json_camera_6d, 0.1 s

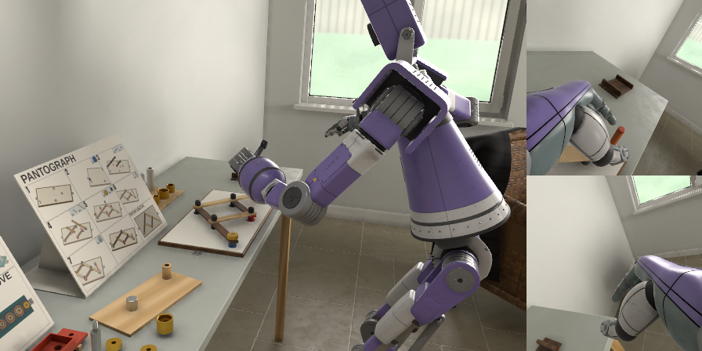R 253 -164 1938, -83 48 28, 15 -29 94, 19, tips 15 23 124, 15 71 126, 7 44 74, -10 40 66. L 5 7 1664, 62 43 66, 63 24 -74, 23, tips 15 -21 124, 15 -74 126, 6 -43 74, -10 -40 66. Base. Camera 1422, 4 -95 -30
{"right": {"position": [0.253, -0.164, 1.938], "rotation": [-0.534, -0.829, -0.169, 0.151, -0.290, 0.945], "gripper": 0.019, "thumb": [0.015, 0.023, 0.124], "index": [0.015, 0.071, 0.126], "middle": [0.007, 0.044, 0.074], "ring": [-0.010, 0.040, 0.066]}, "left": {"position": [0.005, 0.007, 1.664], "rotation": [0.476, -0.871, 0.121, 0.627, 0.240, -0.741], "gripper": 0.023, "thumb": [0.015, -0.021, 0.124], "index": [0.015, -0.074, 0.126], "middle": [0.006, -0.043, 0.074], "ring": [-0.010, -0.040, 0.066]}, "base": [0.000, 0.000, 0.000]}

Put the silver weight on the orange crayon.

{"right": {"position": [0.253, -0.164, 1.938], "rotation": [-0.534, -0.829, -0.169, 0.151, -0.290, 0.945], "gripper": 0.019, "thumb": [0.015, 0.023, 0.124], "index": [0.015, 0.071, 0.125], "middle": [0.007, 0.043, 0.073], "ring": [-0.010, 0.040, 0.066]}, "left": {"position": [-0.009, -0.007, 1.633], "rotation": [0.459, -0.878, 0.139, 0.661, 0.232, -0.714], "gripper": 0.022, "thumb": [0.015, -0.021, 0.124], "index": [0.015, -0.074, 0.126], "middle": [0.006, -0.043, 0.074], "ring": [-0.010, -0.040, 0.066]}, "base": [0.000, 0.000, 0.000]}
